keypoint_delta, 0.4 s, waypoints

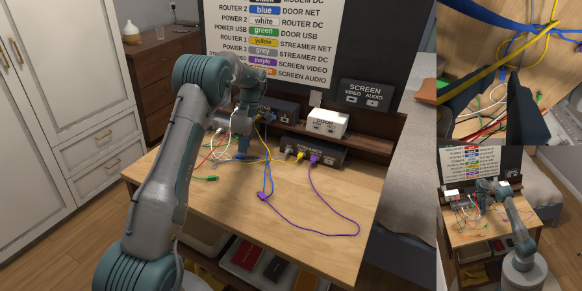R 61 598 856, -14 97 -22, -28 -25 -93, 27. Base. Camera 645, -3 56 83, 100 5 0

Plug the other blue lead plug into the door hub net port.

R482513496500501502499501502 B500500500
